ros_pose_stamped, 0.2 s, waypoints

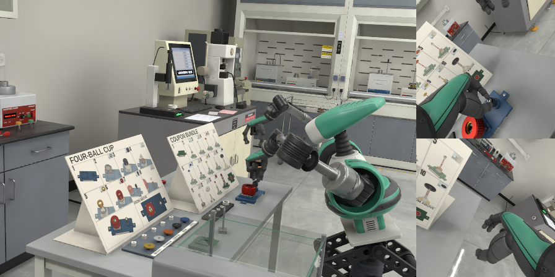R 483 -288 173, 1 1 -100, 94 -35 0, 50, tips 15 14 125, 24 80 126, 6 80 126, -10 40 66, -21 39 60. L 454 -59 69, 1 1 -100, -81 58 -1, 2, tips 15 -34 124, 16 -57 126, 6 -45 64, -10 -42 58, -22 -41 52. Base. Camera 433 1820 612, 12 -97 -20, -99 -14 7
right_pose: {position: {x: 0.4827, y: -0.2883, z: 0.1726}, orientation: {x: -0.821, y: -0.570, z: -0.004, w: 0.001}}
right_gripper: {position: 0.0502}
right_thumb: {thumb_x: 0.0147, thumb_y: 0.0144, thumb_z: 0.1247}
right_index: {index_x: 0.0241, index_y: 0.0798, index_z: 0.1260}
right_middle: {middle_x: 0.0060, middle_y: 0.0795, middle_z: 0.1255}
right_ring: {ring_x: -0.0098, ring_y: 0.0402, ring_z: 0.0657}
right_little: {little_x: -0.0213, little_y: 0.0388, little_z: 0.0596}
left_pose: {position: {x: 0.4540, y: -0.0594, z: 0.0690}, orientation: {x: -0.457, y: 0.889, z: 0.001, w: 0.009}}
left_gripper: {position: 0.0020}
left_thumb: {thumb_x: 0.0151, thumb_y: -0.0340, thumb_z: 0.1244}
left_index: {index_x: 0.0159, index_y: -0.0570, index_z: 0.1258}
left_middle: {middle_x: 0.0064, middle_y: -0.0451, middle_z: 0.0643}
left_ring: {ring_x: -0.0096, ring_y: -0.0421, ring_z: 0.0576}
left_little: {little_x: -0.0218, little_y: -0.0413, little_z: 0.0518}
base: {forward: 0.0000, left: 0.0000, turn_left: 0.000}

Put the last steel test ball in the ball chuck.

right_pose: {position: {x: 0.4827, y: -0.2883, z: 0.1724}, orientation: {x: -0.821, y: -0.570, z: -0.004, w: 0.001}}
right_gripper: {position: 0.0503}
right_thumb: {thumb_x: 0.0147, thumb_y: 0.0141, thumb_z: 0.1247}
right_index: {index_x: 0.0241, index_y: 0.0791, index_z: 0.1260}
right_middle: {middle_x: 0.0060, middle_y: 0.0796, middle_z: 0.1255}
right_ring: {ring_x: -0.0099, ring_y: 0.0403, ring_z: 0.0655}
right_little: {little_x: -0.0210, little_y: 0.0389, little_z: 0.0596}
left_pose: {position: {x: 0.4541, y: -0.0595, z: 0.0690}, orientation: {x: -0.457, y: 0.889, z: 0.002, w: 0.009}}
left_gripper: {position: 0.0034}
left_thumb: {thumb_x: 0.0152, thumb_y: -0.0333, thumb_z: 0.1243}
left_index: {index_x: 0.0159, index_y: -0.0580, index_z: 0.1258}
left_middle: {middle_x: 0.0063, middle_y: -0.0445, middle_z: 0.0648}
left_ring: {ring_x: -0.0097, ring_y: -0.0422, ring_z: 0.0575}
left_little: {little_x: -0.0214, little_y: -0.0410, little_z: 0.0520}
base: {forward: 0.0001, left: -0.0001, turn_left: 0.000}
